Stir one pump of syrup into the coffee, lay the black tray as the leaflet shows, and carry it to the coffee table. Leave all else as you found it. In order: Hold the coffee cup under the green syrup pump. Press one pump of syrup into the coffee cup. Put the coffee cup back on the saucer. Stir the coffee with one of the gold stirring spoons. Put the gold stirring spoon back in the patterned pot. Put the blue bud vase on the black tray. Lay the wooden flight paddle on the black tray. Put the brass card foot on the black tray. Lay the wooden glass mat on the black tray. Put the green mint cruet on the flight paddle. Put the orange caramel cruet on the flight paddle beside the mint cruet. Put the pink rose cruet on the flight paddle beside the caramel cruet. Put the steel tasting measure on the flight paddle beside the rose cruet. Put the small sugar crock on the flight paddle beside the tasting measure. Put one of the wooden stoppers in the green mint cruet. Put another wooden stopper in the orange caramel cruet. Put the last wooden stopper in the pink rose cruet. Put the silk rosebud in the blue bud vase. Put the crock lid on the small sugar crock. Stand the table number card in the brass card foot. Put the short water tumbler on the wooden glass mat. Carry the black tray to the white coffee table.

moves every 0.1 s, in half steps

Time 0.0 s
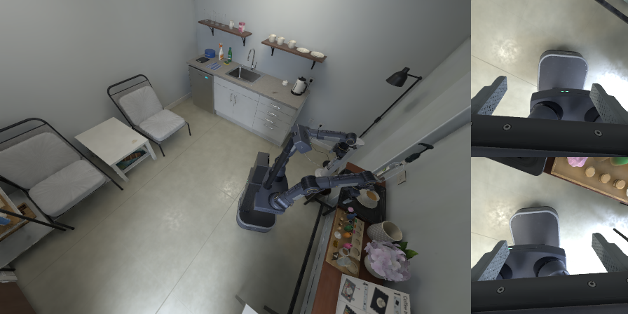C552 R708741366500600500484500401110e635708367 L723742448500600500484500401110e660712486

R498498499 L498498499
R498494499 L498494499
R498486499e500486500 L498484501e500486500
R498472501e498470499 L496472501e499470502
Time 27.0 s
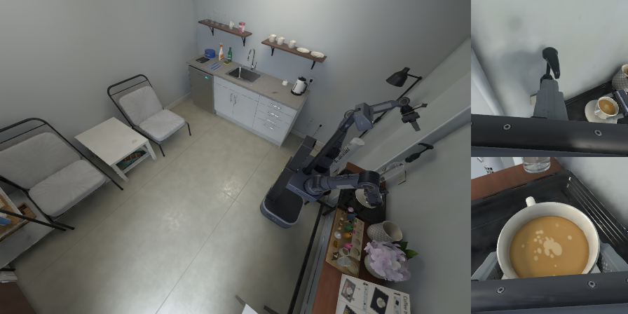C552 R803773383566558548558500419097e710682364 L847666461541543419411500455000e766691527

hold
hold
hold
R496506501
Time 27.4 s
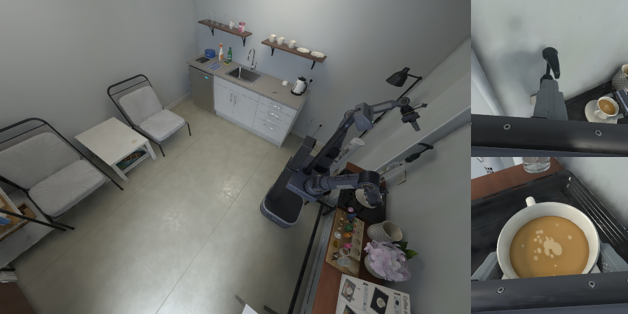C552 R803773383567558548558500419097e710682364 L847666461541543419411500455000e766691527

R496516501
R496518499502500499500
R496516499
R496512501
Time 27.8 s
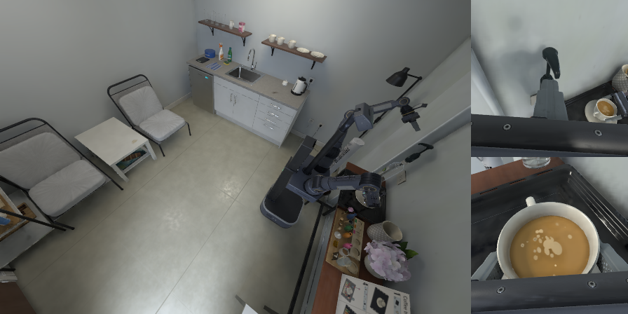C552 R802777383567557548558500419097e713684362 L847666461541543419411500455000e766691527

R498510501500500500513
R498506501
hold
hold
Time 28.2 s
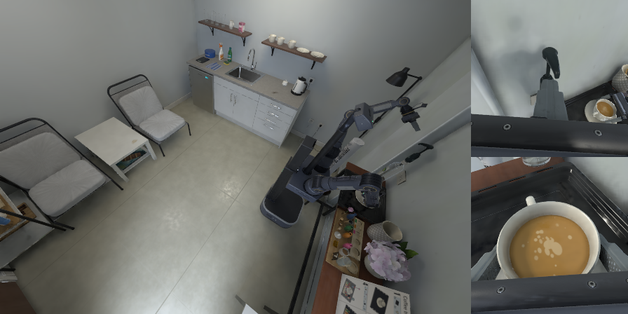C552 R802779384567557548558500419110e714685361 L847666461541543419411500455000e766691527

hold
hold
R494496498 L494500498500500500540
R484486490 L483514494504502501540
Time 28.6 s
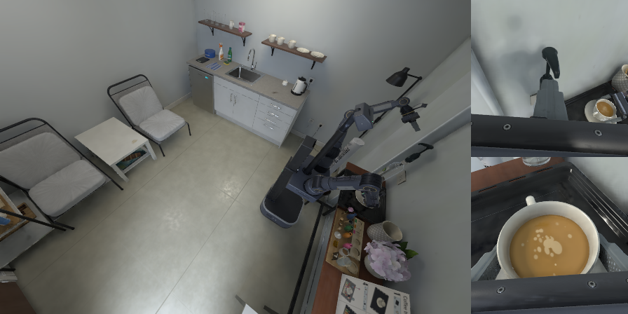C552 R802778383567557548558500419110e713685361 L846666461540543419411500455000e766691527

R472476482 L467530485510506503540
R463468474 L448550476517510505540
R457460468 L436568469523512506540
R447450457499502502500 L428576465527514507540
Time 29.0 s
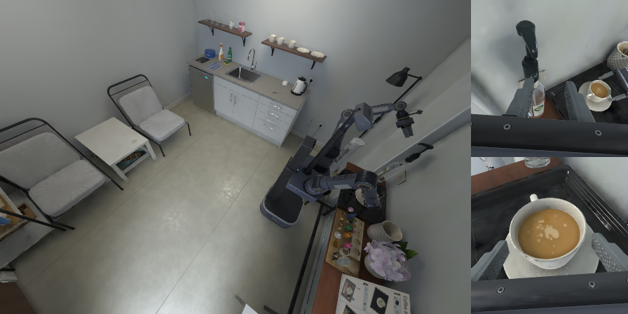C552 R794771377567557548558500419110e704681362 L836678455533555423407503462048e762693531

R443444450500506506500 L426576466527516507540
R457440441500514515500 L426578466529518508540e494506509
R476440440499520520500 L427576469530518510540e499502502
R490446442500524525500 L429576469530516510526
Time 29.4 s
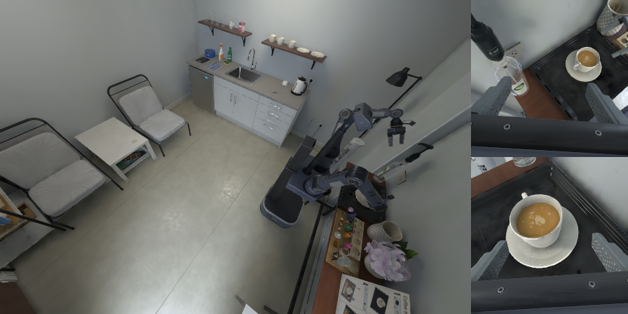C552 R786758365565565540548506413110e689678367 L820695448520572434403504475105e760694533

R496452443499526527500 L429574469531516508500
R497458448499526527500 L429574469529516508500
R497460448499528527500 L427576469527516509500
R496468451500526525500 L431574470525514508500
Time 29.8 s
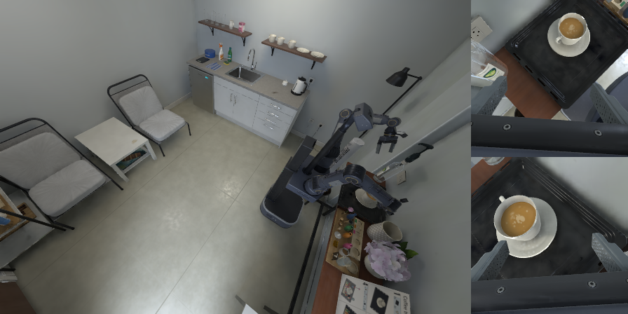C552 R786750353557577528528513405110e686677369 L806712442509585449401502487110e759693531

R498470452499528527500 L431572470523514506500
R496472453497528526500 L444556477517510505500
R493474455497528526500e530498512 L460540486511508505500e508496492
R495476457499526527500 L479520493505504503500
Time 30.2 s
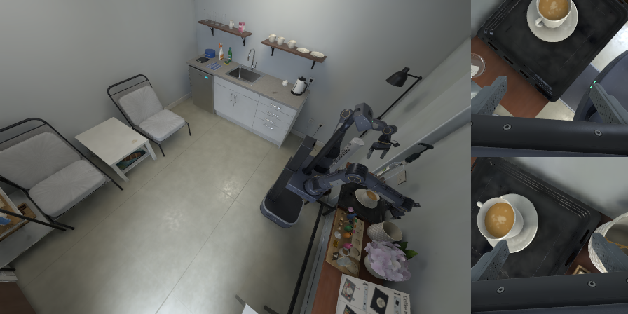C552 R785744343546587517506516401110e690677371 L796723437503591459400500494110e760691529

R496478460500526525500 L492504498
R493478455499528527500
R491478454499528527500
R493480455499526527500
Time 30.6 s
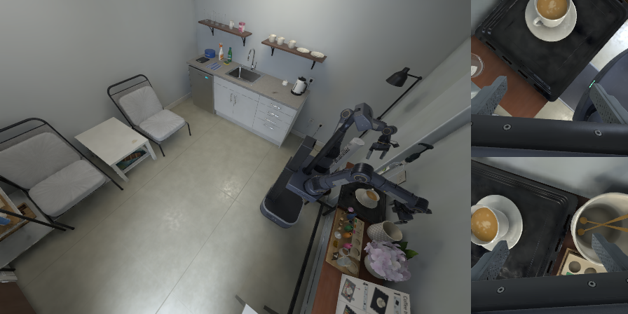C552 R784740334530595509482515403110e700677372 L795723437503591459400500494110e760691529

R494482453499526527500
R492484450499526527500
R491486448499528527500
R491490446497526526500
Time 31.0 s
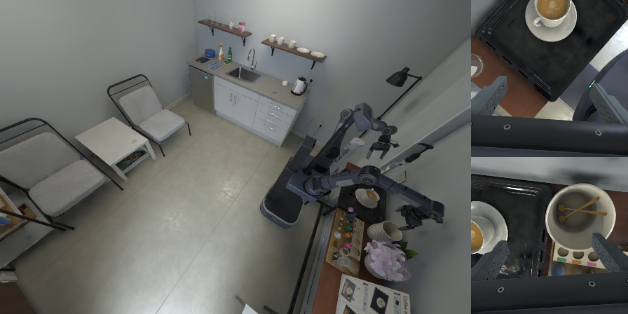C552 R783736323512599504461509408110e714681371 L796723437503591459400500494110e760691529

R492492444498526524500
R493492447500524523500
R493492455499522520500
R494496474499512512500
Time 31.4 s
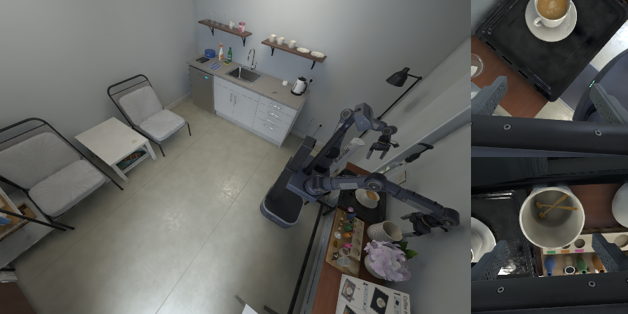C552 R782735312497600503446500416110e727689365 L796723437503591459400500494110e760691529

R494498490499504504500
hold
R498500501500500500500
hold
